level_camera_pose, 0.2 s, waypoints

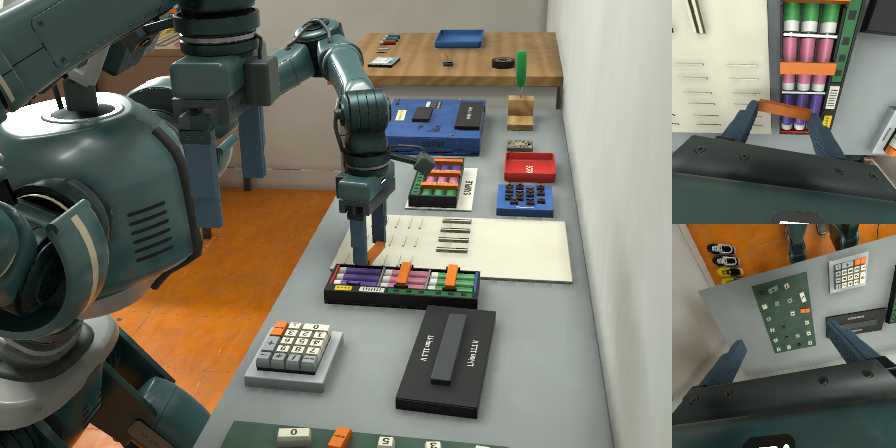R -101 250 680, 0 100 0, 22 0 98, 110. L 30 518 1130, 1 100 0, -40 0 -92, 67. Base. Camera 577, -2 39 92, 100 4 0
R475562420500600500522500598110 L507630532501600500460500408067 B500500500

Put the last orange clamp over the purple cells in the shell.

R475563420 L502630528501600500476500403058
